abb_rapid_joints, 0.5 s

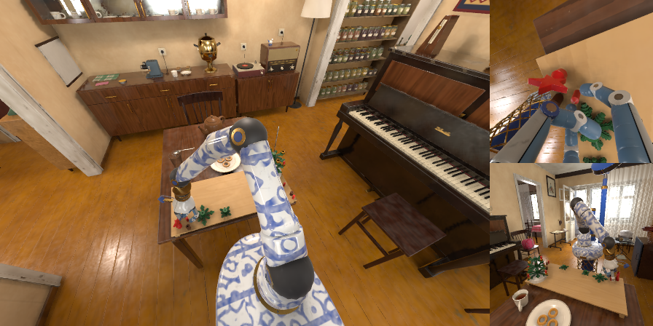R joints 2 48 45 108 -29 39 106, 402 283 63, -15 19 -97, 61 -75 -24, 34, tips 0 29 102, 20 11 147, -20 11 147. Torso joints 513. Base. Head -18 47. Camera 16 126 777, 65 -21 -73, -31 -95 0
MoveAbsJ [2.2,48.0,44.7,108.1,-28.9,39.0,106.1], vmax, fine, tool0;
g_MoveTo 33.5;
Set_thumb [0.0,28.5,102.2];
Set_index [20.0,11.3,146.6];
Set_middle [-19.9,11.2,146.6];
Set_torso [513.0];
Set_base [0.0,0.0,0.0];
Set_head [-17.9,47.0];

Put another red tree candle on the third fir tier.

g_MoveTo 18.0;
Set_thumb [0.0,28.4,102.3];
Set_index [9.8,5.5,146.8];
Set_middle [-9.8,5.6,146.7];
Set_base [0.1,0.0,0.0];
